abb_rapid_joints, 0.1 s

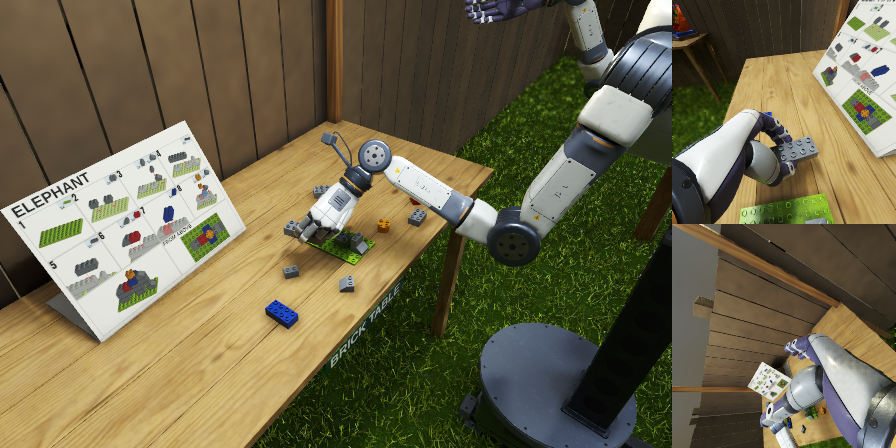R joints 32 33 -10 133 -120 66 -63, 499 -84 482, 16 98 7, 90 -12 -41, 96, tips 15 -12 123, 21 106 124, 4 106 125, -13 107 122, -28 104 102. L joints 13 13 16 96 -30 -83 97, 533 526 97, 49 17 -85, 30 -95 -1, 25, tips 15 -26 124, 25 -67 125, 7 -67 125, -9 -41 57, -21 -41 52. Torso joints 754. Base. Camera -49 1059 735, 53 -58 -62, -73 -68 0
T_ROB_R: MoveAbsJ [32.5,32.9,-9.9,133.3,-120.2,65.9,-62.5], vmax, fine, tool0;
T_ROB_R: g_MoveTo 96.0;
T_ROB_R: Set_thumb [14.9,-12.0,123.1];
T_ROB_R: Set_index [21.1,105.6,124.2];
T_ROB_R: Set_middle [3.9,106.3,125.3];
T_ROB_R: Set_ring [-12.5,106.7,121.6];
T_ROB_R: Set_little [-28.2,104.4,102.2];
T_ROB_L: MoveAbsJ [12.7,12.9,16.1,95.6,-29.8,-82.9,97.4], vmax, fine, tool0;
T_ROB_L: g_MoveTo 25.4;
T_ROB_L: Set_thumb [14.9,-26.4,124.0];
T_ROB_L: Set_index [24.5,-66.6,125.3];
T_ROB_L: Set_middle [7.4,-67.0,125.0];
T_ROB_L: Set_ring [-9.5,-41.0,56.9];
T_ROB_L: Set_little [-21.4,-40.7,51.9];
Set_torso [753.6];
Set_base [0.0,0.0,0.0];

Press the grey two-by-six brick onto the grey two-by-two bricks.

T_ROB_R: MoveAbsJ [32.3,32.9,-9.8,133.2,-120.1,65.8,-62.6], vmax, fine, tool0;
T_ROB_L: MoveAbsJ [10.4,12.2,9.5,100.6,-29.2,-85.9,98.5], vmax, fine, tool0;
T_ROB_L: g_MoveTo 10.4;
T_ROB_L: Set_thumb [19.0,-58.4,111.7];
T_ROB_L: Set_index [21.6,-50.2,119.2];
T_ROB_L: Set_middle [5.9,-50.0,118.0];
T_ROB_L: Set_ring [-10.0,-41.5,56.2];
T_ROB_L: Set_little [-21.3,-41.6,51.0];
